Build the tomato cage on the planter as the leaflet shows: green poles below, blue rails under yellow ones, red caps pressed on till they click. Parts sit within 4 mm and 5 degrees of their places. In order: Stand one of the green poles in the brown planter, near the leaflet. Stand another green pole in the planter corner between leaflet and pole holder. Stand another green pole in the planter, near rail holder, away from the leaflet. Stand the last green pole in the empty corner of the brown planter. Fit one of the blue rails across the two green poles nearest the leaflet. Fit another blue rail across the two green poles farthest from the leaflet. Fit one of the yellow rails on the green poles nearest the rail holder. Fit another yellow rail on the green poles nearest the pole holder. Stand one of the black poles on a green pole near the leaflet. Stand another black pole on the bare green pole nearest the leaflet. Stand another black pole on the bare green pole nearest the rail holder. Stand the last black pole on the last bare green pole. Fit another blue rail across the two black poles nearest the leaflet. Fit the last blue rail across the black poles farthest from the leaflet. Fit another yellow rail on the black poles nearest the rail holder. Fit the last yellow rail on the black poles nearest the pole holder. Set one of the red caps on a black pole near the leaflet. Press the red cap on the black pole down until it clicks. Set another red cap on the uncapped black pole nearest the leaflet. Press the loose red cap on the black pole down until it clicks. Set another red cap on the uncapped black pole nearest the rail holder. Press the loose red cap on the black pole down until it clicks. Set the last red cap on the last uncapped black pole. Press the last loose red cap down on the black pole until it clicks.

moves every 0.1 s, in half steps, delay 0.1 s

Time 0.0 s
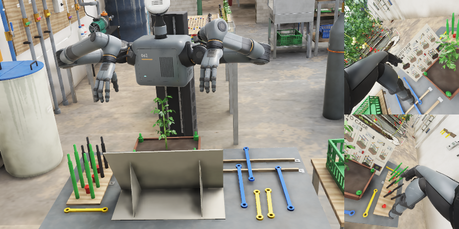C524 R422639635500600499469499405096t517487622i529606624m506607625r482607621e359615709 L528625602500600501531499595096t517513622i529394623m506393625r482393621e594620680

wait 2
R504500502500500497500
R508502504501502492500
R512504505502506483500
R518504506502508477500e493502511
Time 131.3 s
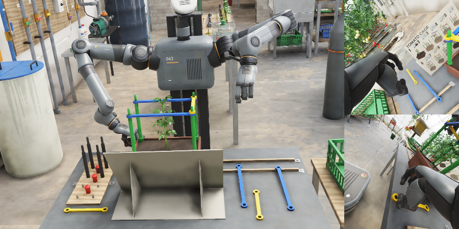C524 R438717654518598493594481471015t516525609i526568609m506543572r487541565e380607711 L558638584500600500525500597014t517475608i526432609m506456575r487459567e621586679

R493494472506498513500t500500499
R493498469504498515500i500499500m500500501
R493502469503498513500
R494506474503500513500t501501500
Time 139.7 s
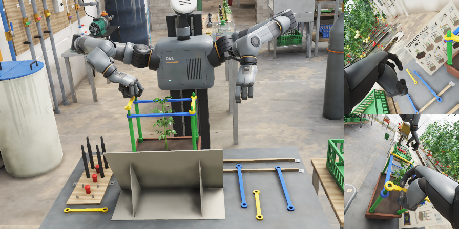C524 R450640618516599503592486462001t517533607i525557609m506545563r486543557e383598704 L558638584500600500525500597014t517475608i526432609m506456575r487459567e621585679

R500510500
R500508500
R500506500
hold
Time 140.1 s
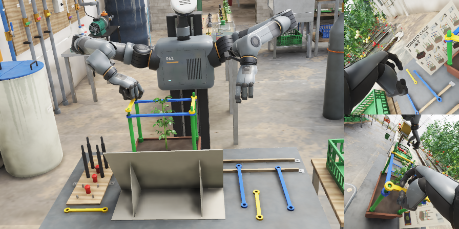C524 R450642618516599503592486463001t517533607i525557609m506545563r486543557e383598704 L558638584500600500525500597014t517475608i526432609m506456575r487459567e621585679

hold
hold
R498510501
R498520501
R500522500
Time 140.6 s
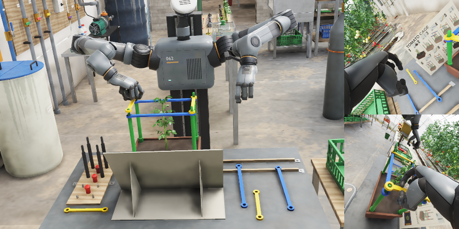C524 R450643618516599503592486463001t517533607i525557609m506545563r486543557e383598704 L558638584500600500525500597014t517475608i526432609m506456575r487459567e621585679

R501520502
R501512502
hold
hold
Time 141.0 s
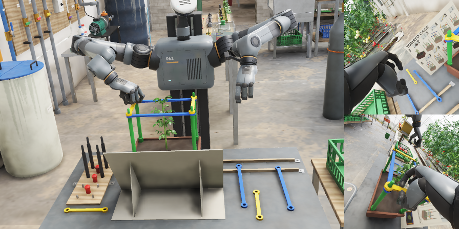C524 R450647618516599503592486463001t517533607i525557609m506545563r486543557e382599704 L558638584500600500525500597014t517475608i526432609m506456575r487459567e621585679

Rt502508497i499489492
Rt501503499i500496498
Rt500499500i500501500
Rt500499500
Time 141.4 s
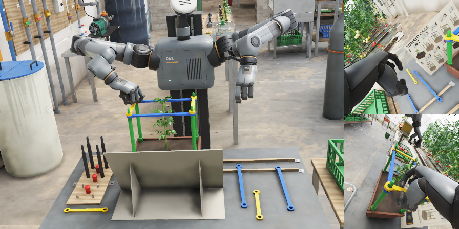C524 R450647618516599503592486463002t517532607i525557609m506545563r486543557e382599704 L558639584500600500525500597014t517475608i526432609m506456575r487459567e621585679

Rt500498500i500502500
Rt500498500i500502500
Rt501494500i501507499m500500502r500499502
Rt500492502i501509500m500499506r500499505
Rt500495501m500500506r500499505
Rt500499500i500503500m500500506r500499506
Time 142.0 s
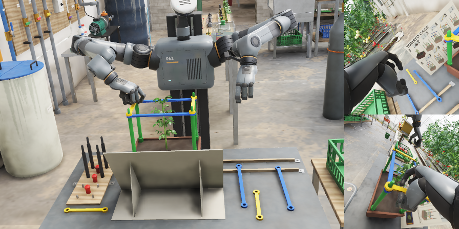C524 R450647618516599503592486463012t517526607i526564609m506545565r487542559e382599704 L558639584500600500525500597014t517475608i526432609m506456575r487459567e621585679

Rm500500506r500499505
Rr500499504
Rm500499503
R500498500r500500501
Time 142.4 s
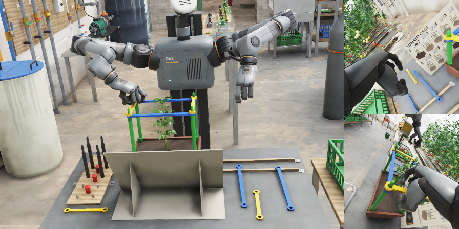C524 R450647618516599503592486463014t517525607i526568609m506544573r487540565e382599704 L558638584500600500525500597014t517475608i526432609m506456575r487459567e621585679

R500494500m500500501
R497478500500504500500
R490464500500510500500
R473474502500520503500
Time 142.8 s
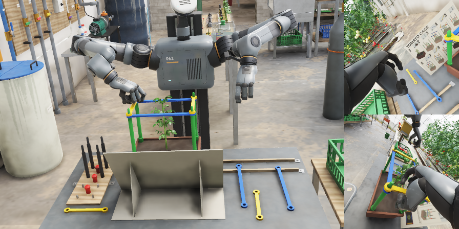C524 R450645618516599503591486462014t517525607i526568609m506544575r487540566e382599704 L558639584500600500525500597014t517475608i526432609m506456575r487459567e621585679

R454494504498530504500
R446510503498534504500
R446518503499536506500
R447522502499536506500
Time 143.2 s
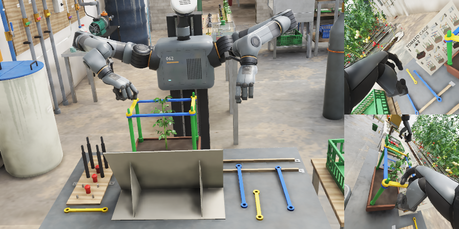C524 R441643619514599499582487444014t517525607i526568609m506544575r487540566e383596714 L558638584500600500525500597014t517475608i526432609m506456575r487459567e621585679

R447522502499536506500
R449524504499536506500
R450524502499536506500e509496536
R449524501501536504500
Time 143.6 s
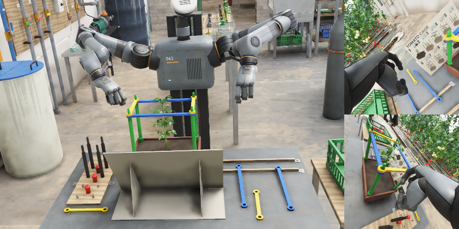C524 R429648619510599496564490424014t517525607i526568609m506544575r487540566e385594724 L558639584500600500525500597014t517475608i526432609m506456575r487459567e621585679

R449524501501536504500
R449528504502536506500
R450526502501536507500
R450526502501536507500
